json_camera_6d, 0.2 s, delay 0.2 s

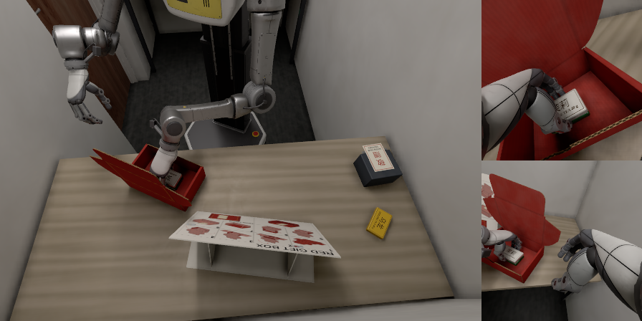R -474 -164 860, 33 55 77, -35 83 -44, 49, tips 13 18 134, 25 84 136, 6 83 135, -11 84 131. L -288 55 948, -5 45 89, 40 -81 43, 53, tips 13 -14 134, 25 -83 135, 6 -84 135, -11 -84 132. Base. Camera 899, -1 -48 -88
{"right": {"position": [-0.474, -0.164, 0.860], "rotation": [0.878, 0.119, -0.465, -0.347, 0.826, -0.444], "gripper": 0.049, "thumb": [0.013, 0.018, 0.134], "index": [0.025, 0.084, 0.136], "middle": [0.006, 0.083, 0.135], "ring": [-0.011, 0.084, 0.131]}, "left": {"position": [-0.288, 0.055, 0.948], "rotation": [-0.913, -0.381, 0.145, 0.405, -0.807, 0.429], "gripper": 0.053, "thumb": [0.013, -0.014, 0.134], "index": [0.025, -0.083, 0.135], "middle": [0.006, -0.084, 0.135], "ring": [-0.011, -0.084, 0.132]}, "base": [0.000, 0.000, 0.000]}

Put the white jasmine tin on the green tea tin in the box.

{"right": {"position": [-0.475, -0.164, 0.860], "rotation": [0.878, 0.119, -0.465, -0.347, 0.826, -0.444], "gripper": 0.049, "thumb": [0.013, 0.018, 0.134], "index": [0.024, 0.084, 0.136], "middle": [0.006, 0.083, 0.135], "ring": [-0.011, 0.084, 0.131]}, "left": {"position": [-0.287, 0.061, 0.958], "rotation": [-0.913, -0.381, 0.146, 0.406, -0.805, 0.433], "gripper": 0.055, "thumb": [0.013, -0.013, 0.134], "index": [0.025, -0.084, 0.135], "middle": [0.006, -0.085, 0.135], "ring": [-0.011, -0.085, 0.132]}, "base": [0.000, 0.000, 0.000]}
